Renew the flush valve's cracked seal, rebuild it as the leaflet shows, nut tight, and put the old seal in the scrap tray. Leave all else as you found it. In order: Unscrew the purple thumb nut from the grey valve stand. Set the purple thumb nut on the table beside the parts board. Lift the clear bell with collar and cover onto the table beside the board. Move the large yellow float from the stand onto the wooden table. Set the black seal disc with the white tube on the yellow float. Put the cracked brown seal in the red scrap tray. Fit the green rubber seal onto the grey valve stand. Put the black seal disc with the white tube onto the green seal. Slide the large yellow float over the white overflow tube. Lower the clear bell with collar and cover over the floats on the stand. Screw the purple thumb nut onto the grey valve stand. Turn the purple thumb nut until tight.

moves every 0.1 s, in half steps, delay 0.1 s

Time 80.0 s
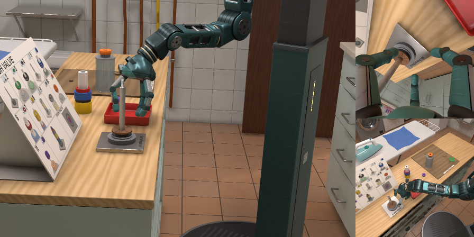C518 R477635659487593466598518513076t500454652i539523652m459523652e553580724

R478534443
R485536460
R493532481
R500526496
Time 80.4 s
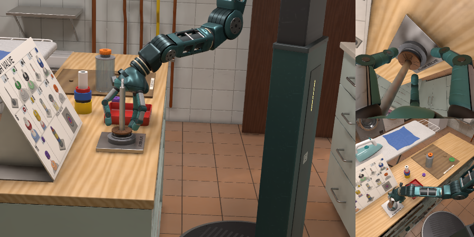C518 R473642649488593466598518513076t500454652i539523652m459523652e546578716

hold
R501506502
R500502500i501501501
Ri502501501
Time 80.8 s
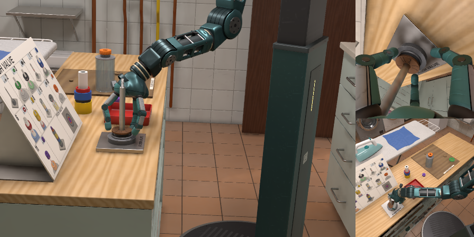C518 R474644649487593466598518513075t500454652i539522652m459523652e545578715

Rt500503500i499499501m502499500
Rt500508500i496498500m507496500
Rt500505500m509495500
Rt500505500i496498500m504498500
Rt500501500i496498500m499500500
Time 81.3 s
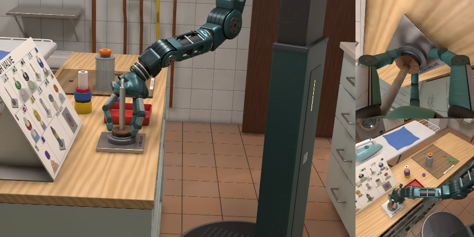C518 R474645649487593466598518513065t500459653i536521652m465520652e544578715

Ri496498500
Rt500504499i496498499m506496499
Rt500508498i492495498m513493497
R500498500t500512497i489493496m517491495
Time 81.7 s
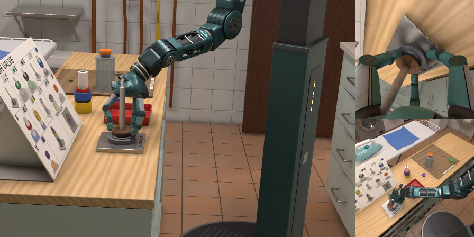C518 R474645649487593466598518513061t500460652i531518652m465520652e545578715

R500484500i491495497m515492496
R498466501t500513497i494496498m516491496
R500444500t500513497i497498500
R500428500i498499500
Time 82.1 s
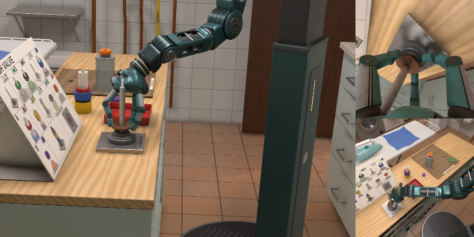C518 R473640649487593466598518513052t500461652i521512649m466520652e545578716

R500420500
R500420500
R500420500
R500420500
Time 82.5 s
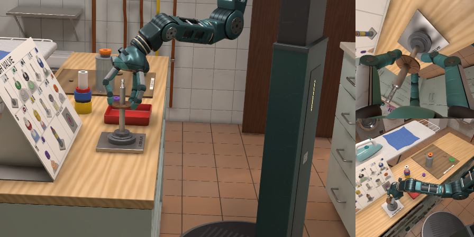C518 R474624649487593466597518513051t500461652i520512649m466520652e546578716

R500418500
R498420501500502500500t500511497m515492496
R499430505502502499500
R501446513505504497500
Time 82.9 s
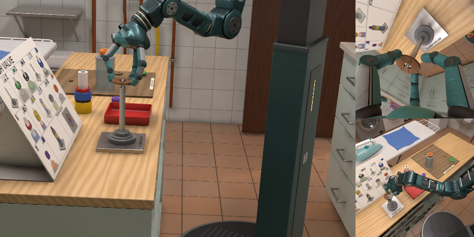C518 R473607649486593466598519512051t500461652i520512649m466520652e544578715

R500478539510510497500
R499510568513516495500
R499536589516520493500
R501548595515524491500
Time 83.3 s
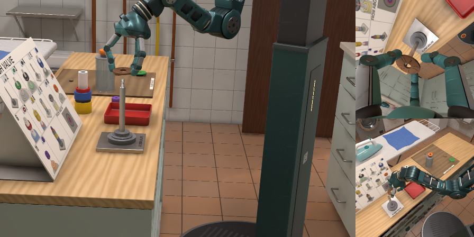C518 R473604659487596474599515505051t500461652i520512649m466520652e544578715

R502554597514524492500
R501558595512524493500
R498558594514522492500
R497558593514522492500
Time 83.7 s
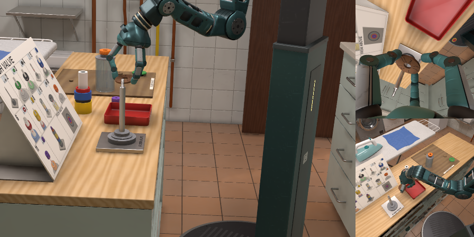C518 R474616680489598485599509489051t500461652i520512649m466520652e549579722

R499558592513524490500
R499556589511522491500
R499544573509518492500
R499530549507512496500
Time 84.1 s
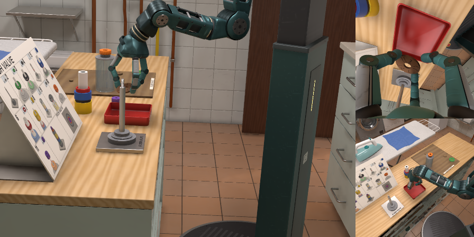C518 R473628699495600494597504474051t500461652i520512649m466520652e552580726

R499516526503506498500
R501506509
hold
hold
R501520497
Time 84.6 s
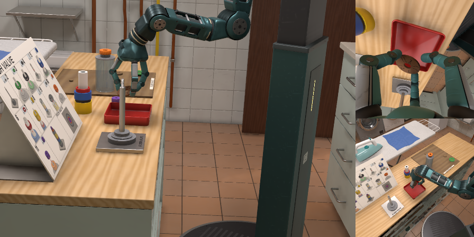C518 R473631704496600496595503470051t500461652i520512649m466520652e553580727

R501544495
R504570495
R502582496
R501568497m516492495
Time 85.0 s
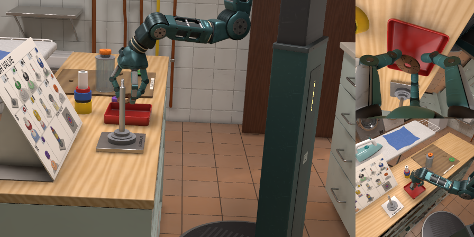C518 R474639703496600496595503470051t500461652i520512649m466520652e553580727

R499542498501498502500m516492495
R500518500m516492496
Rm516492496
R500500500m516492495
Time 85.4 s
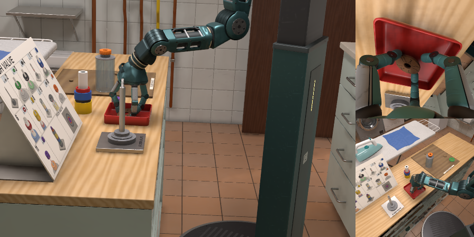C518 R474649702496600497596503471051t500461652i520512649m466520652e552580726

Rm516492495
Rt500509498m512494497
Rt500503499m504498499
Rt500499500m499500500
Rt500499500i501501500m499501500
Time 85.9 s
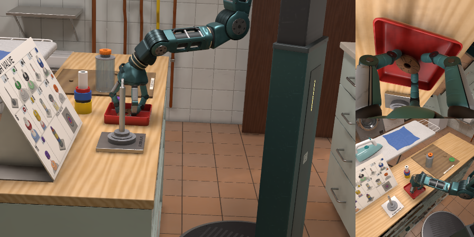C518 R474649702496600497596503471052t500460652i520512649m465520652e552580726

Rt500499500i502501500m499501500
Rt500498500i503502500m498501500
Rt500495500i507504501m496502500
Ri513507503
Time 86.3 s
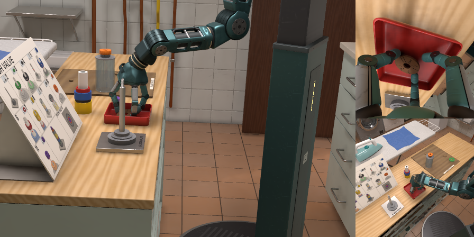C518 R474649702496600497596503471057t500458652i523513649m463521653e552580726

Rt500498500i512507503m499501500
Rt500501500i509505502m501499500
R500496500t500502500i505503501
R500480500
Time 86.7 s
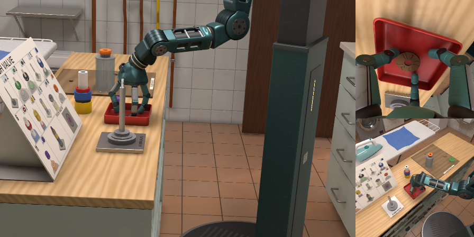C518 R474649702496600497596503471070t500456652i535520652m462522653e552580726

R501462502
R502452503
R501450509499504498500
R503462536499510498500
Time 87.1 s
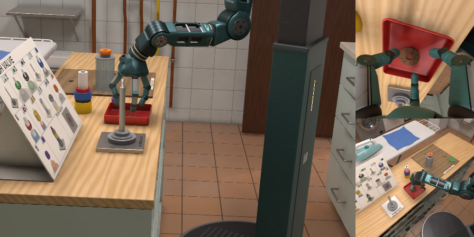C518 R474641703496600497596503471070t500457652i537521652m462522653e553580727

R502478566502518499500
R504490593502524499500
R503494603500528500500
R506500608500528500500
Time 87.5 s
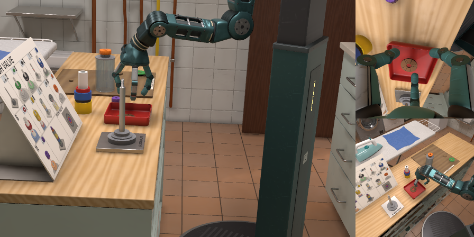C518 R474637717496600497591502458070t500457652i537521652m462522653e556580729

R504502609502528499500
R505502606502528499500
R503502607502530499500
R503502607502530499500
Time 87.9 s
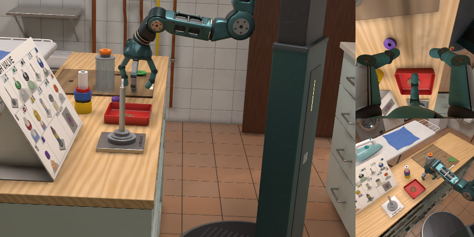C518 R475637740496600497580502440070t500457652i537521652m462522653e558581730

R502502608504528500500
R502502608504528500500
R502502608502528499500
R502502608502530499500
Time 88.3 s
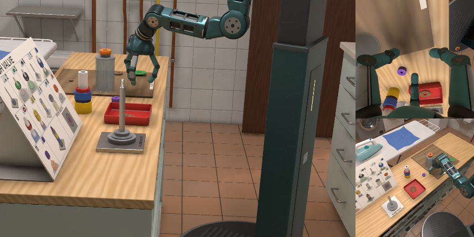C518 R476637762496600499566502425070t500457652i537521652m462522653e554580732

R502502608502530499500
R502502608502528499500
R502502608502528499500
R501500607502528499500
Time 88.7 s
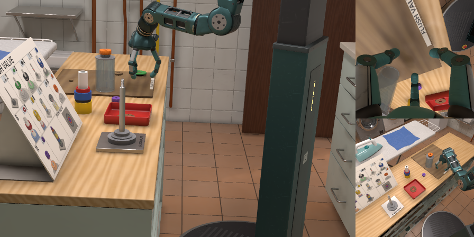C518 R477638785497600499549501413070t500457652i537521652m462522653e546579737

R499500608502530499500
R501502607502530499500
R502502608502528499500
R501502607503528501500
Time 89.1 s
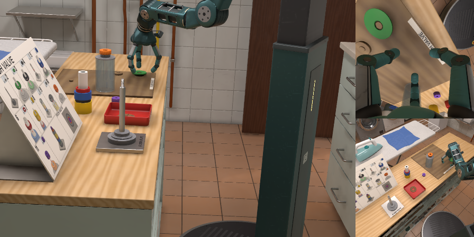C518 R477639807497600500530501405070t500457652i537521652m462522653e536575748

R498500603503528501500
R500500582502522499500
R500498558502514499500
R501500530502508499500
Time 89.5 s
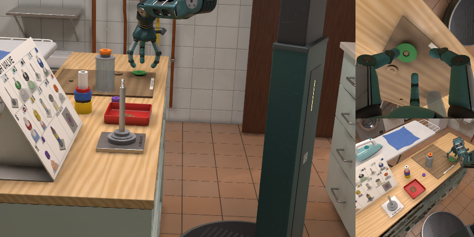C518 R477639827498600501513501401070t500457652i537521652m462522653e527567763

hold
hold
hold
hold
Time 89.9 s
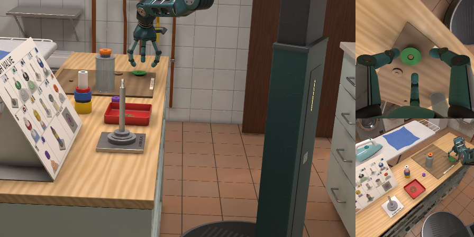C518 R477639829498600501510501401070t500457652i537521652m462522653e525564766

hold
R498500501
R497500499
hold
hold
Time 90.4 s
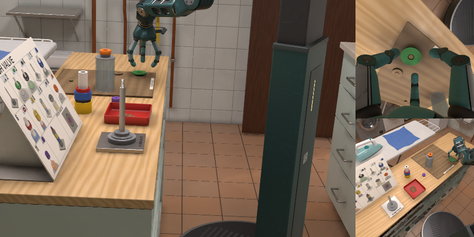C518 R477639829498600501511502401070t500457652i537521652m462522653e525564766

hold
R502508496t500495500i505503500m496502500
R505518492
R506532494
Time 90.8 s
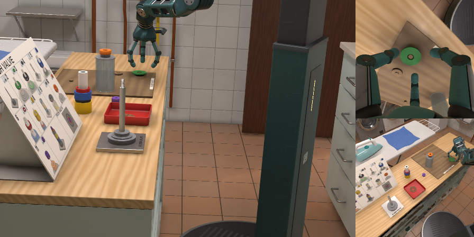C518 R477640829498600501511502401074t500454652i539523652m461523653e525564766

R503542498
R500540500
R500530500
R498514501
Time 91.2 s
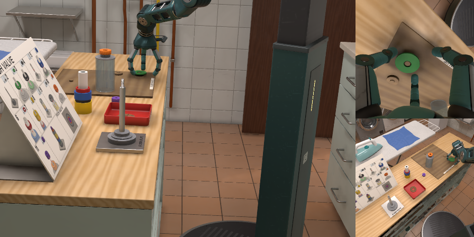C518 R477648828498600501511501401079t500452652i542524652m459524653e523563767

hold
hold
hold
hold
Rt500503500i498499500m502499500
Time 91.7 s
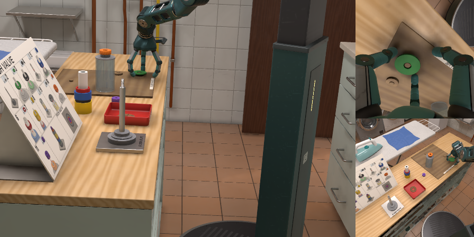C518 R477649828498600501511502401080t500452652i542524652m459524653e522561768

Rt500508500i493496500m507496500
Rt500505500i496498500m503498500
Rt500504499i494497499m506497499
Rt500502500i499499500m502499500
Rt500504500i496498500m504498500
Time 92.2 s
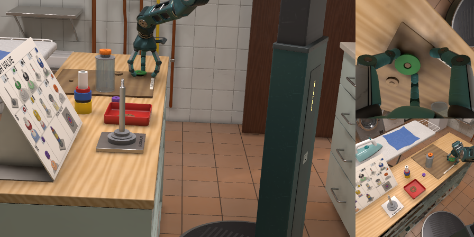C518 R477649828498600501511502401068t500458652i537521652m463521652e522561768

R500498500t500499500m499500500
R502484499i496498500
R500468493500498500500t500504500m505497499
R500458469499490503500t500509499i493496498m511494498
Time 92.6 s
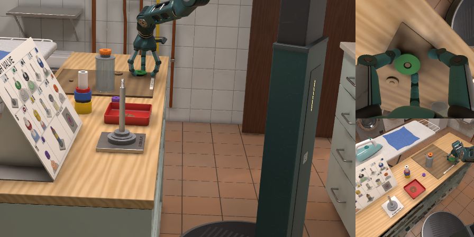C518 R477648828498600501510502401065t500458652i533519652m464521652e523562767

R501452443499484503500t500513497i488493496m516491496
R502456417501478502500
R500460402501474502500t500513497i492496498m516491496
R501470395499472503500
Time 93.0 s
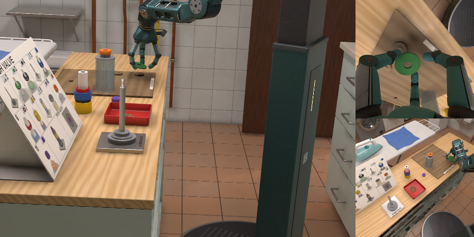C518 R477638818496600502520502402053t500461652i523513649m466520652e532571756

R501474395499472503500
R501476392498472501500
R500476393498472501500
R500476393499472503500
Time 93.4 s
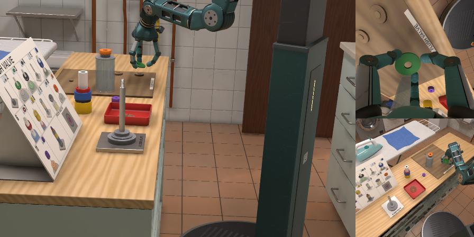C518 R478632796494600501539504408050t500461652i519511648m466520653e543578742

R499478393499472503500
R499478393497472502500i501501500
R498476394497472502500
R498476394498472501500t500511498i501501501m515492496
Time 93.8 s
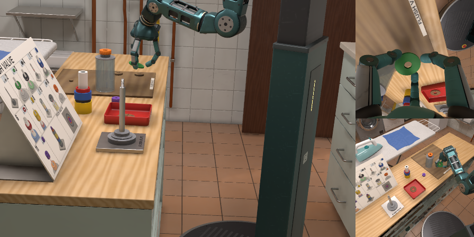C518 R478627774492600500557504418050t500461652i519511648m466520653e552580734

R498478394498472501500
R498478394497470502500t500512497i499500500m516491495
R498476394498472504500m515492496
R497476393498472504500t500510497i502501500m513493496
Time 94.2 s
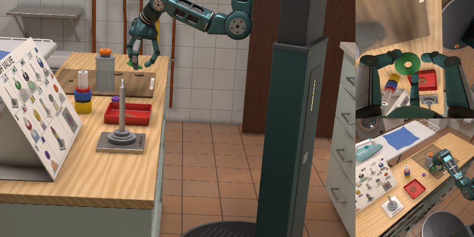C518 R477622752491600498572505431051t500461653i520512649m466520653e558581731

R497478393497472502500t500509498i503502501m512494497
R496478395496472500500t500508498i504502501m512494497
R495476394497472502500t500511497i499499500m515492496
R495476394497472502500t500512497i497498499m516491495
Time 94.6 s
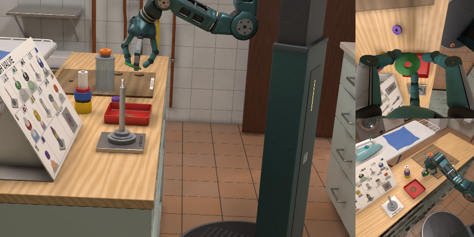C518 R477617730490599495584506447053t500461652i523513649m466520653e560581730

R496476391498472501500
R494476392497472502500
R495476394497472502500
R495476394496472500500i501500500m515492496
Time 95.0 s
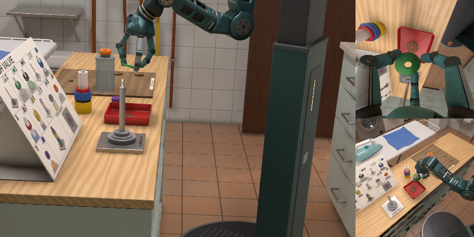C518 R476612708490599493593507465051t500461652i520511649m466520652e555580728

R495476394497472499500
R494476392497472502500t500511497m514493496
R495476394497472502500
R495476394496472500500t500512497m516492496
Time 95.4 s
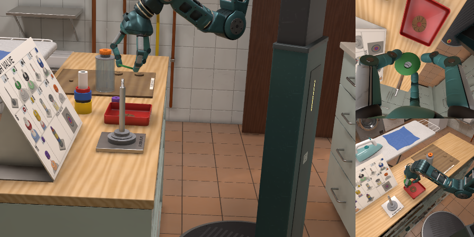C518 R475607685491599489598508484051t500461652i520512649m466520652e548579722

R495476394496472500500
R494480392497472502500i499499500m516492495
R495482394497474502500
R497490413497480499500
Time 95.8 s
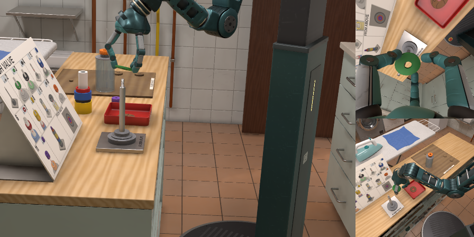C518 R474602663492599486600508504051t500461652i520512649m466520652e540576711

R497496439497486499500m516492496
R498498469498492501500t500511497i501501500m515493496
Rm514493496
Rt500510498i502501501m514493497
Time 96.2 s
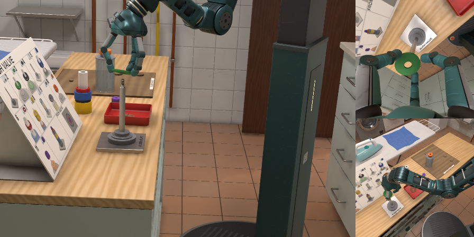C518 R473601649494599484598508515051t500461652i520511649m466520652e536573704

Rt500511497m515493496
Rt500512497i499500500m516492496
Rm516492495
R500508500m515493496
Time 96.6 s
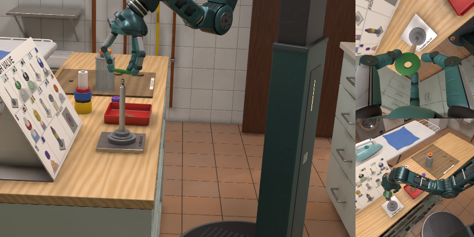C518 R473601649494598484598509515052t500461652i521512649m466520653e536573704

R500524500t500510498i501500500m515493496
R500540500i502501500m514494496
R500548500m514494497
R500546500m514494496
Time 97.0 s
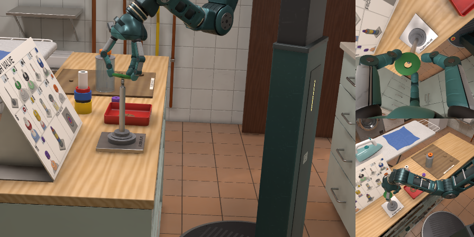C518 R473605649494599484598509515052t500461652i521512649m466520653e537573705

R500532500t500512497i498499500m516493496
R500518500m517492495
Ri498499499m517492495
Rm516493496
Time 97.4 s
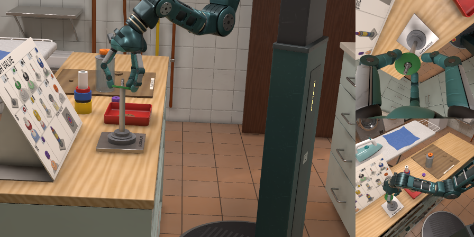C518 R473612649494598484598509515051t500461652i521512649m466520652e538574707

Rt500510497i502501500m514494496
Ri503502501m514494496
R500508500i501501501m515494496
R500522500t500512497i499499500m516493495
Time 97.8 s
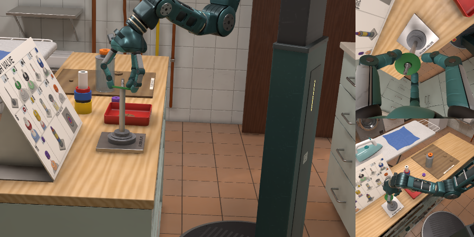C518 R473612649494598484598509515052t500461652i522512649m466520652e538574707

R501538502494500501500m517493495
R499550503482500506500i498499499m517493495
R500558504476502510500m517493495
R502560503474500511500m517493496
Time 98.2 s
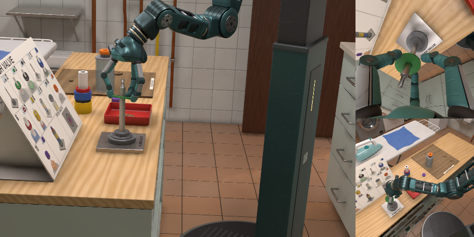C518 R473621649492597477598512515051t500461652i520512648m466520652e541576710

R501560502479500508500m517493495
R501568502m517493495
R500572500m516493495
R500566500m516493496
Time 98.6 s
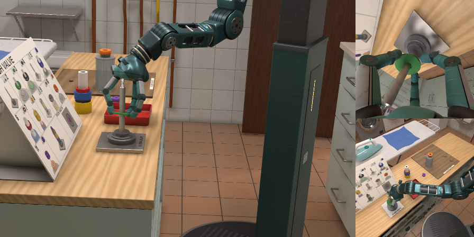C518 R473634649487593466598518513050t500462652i520511648m467519652e546578716

R500552500m516493496
R500534500m517493495
R500518500m517493495
R500508500m517493495
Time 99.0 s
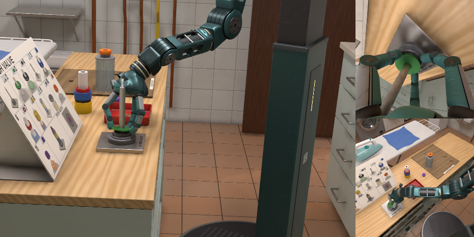C518 R473644649487593465598518512050t500462652i520511648m466520652e545578715

Rm517493495
Ri501501501m517493495
Rm517493495
Rt500507499i501500501m509496498
Rt500501500i500500499m501500500
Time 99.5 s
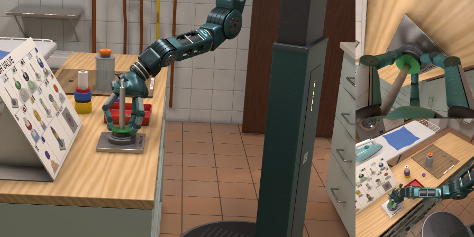C518 R473644648487593466598518513050t500461652i519511648m466520652e544578715

Rt500499500i501500500m499500500
Rt500499500i502501500m499501500
Rt500498500i503502501m499501500
Rt500498500i504502501m498501500
